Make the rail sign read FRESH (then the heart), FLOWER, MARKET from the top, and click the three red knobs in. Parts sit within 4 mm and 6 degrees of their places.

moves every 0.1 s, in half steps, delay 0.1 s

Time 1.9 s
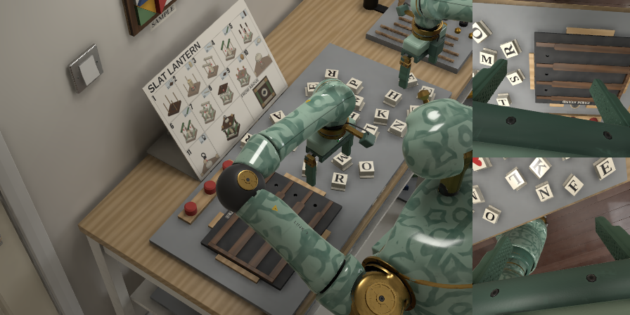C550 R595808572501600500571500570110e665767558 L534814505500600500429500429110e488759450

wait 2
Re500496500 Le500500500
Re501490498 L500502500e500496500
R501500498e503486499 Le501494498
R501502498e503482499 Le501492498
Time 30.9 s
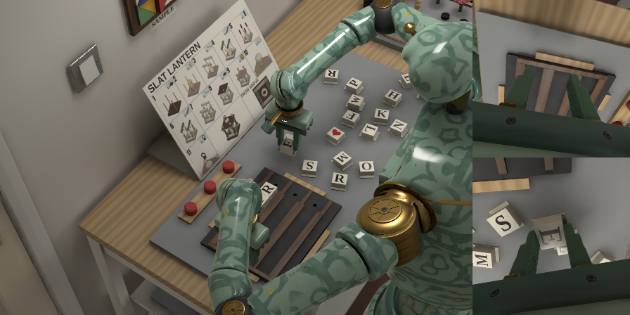C550 R514849548500600499411501545033e573773587 L486837461500600500418500558044e487774390

R474502423499518501500
R482510446499512501500
R491520467499506501500
R496518487
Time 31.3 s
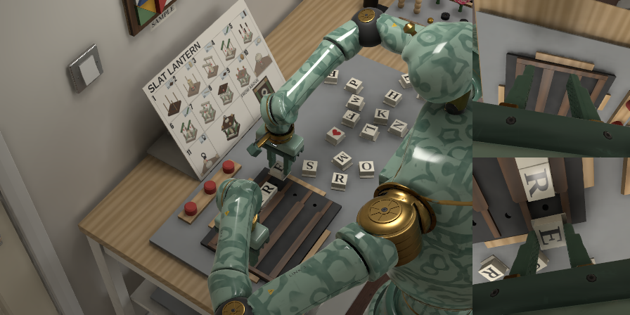C550 R508851530500600499418501557033e562773575 L486837461500600500418500558044e487775390

R500512497
hold
hold
hold
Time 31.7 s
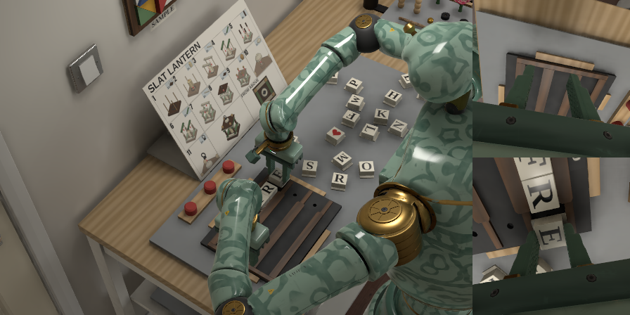C550 R508853529500600498418501557033e562774574 L486837461500600500418500558044e487774390

R500506500501500499500
R501512501504500496500
R500512500
R497506497
R491502484
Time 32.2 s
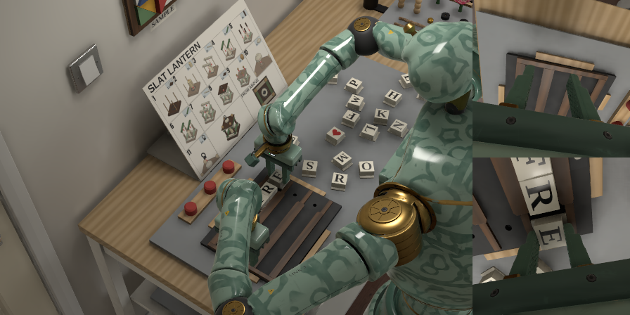C550 R508855529502600500418501557033e561775573 L486837461500600500418500558044e487774390

R481500471
R472498461
R470498457
R478498468
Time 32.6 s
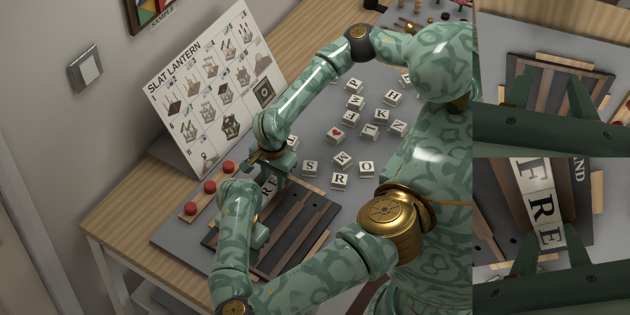C550 R504856523502600500418502557033e557777567 L486837461500600500418500558044e487774390

R488500484500500503511
hold
hold
R501498499
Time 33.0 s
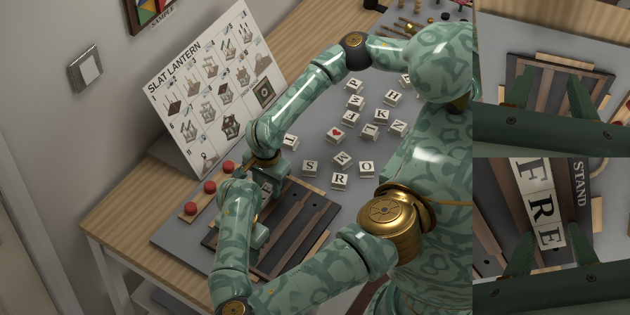C550 R501856519501600500418501557044e555777562 L486837461500600500418500558044e487774390

hold
hold
hold
R500486500
R503472500500496500500
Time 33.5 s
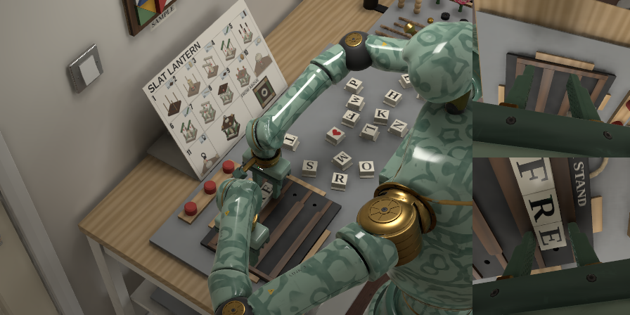C550 R501855519501600500418501557044e555777562 L486837461500600500418500558044e487774390

R512472507501478499500
R522480518500454497500
R536490527499428499500
R544496533499410499500
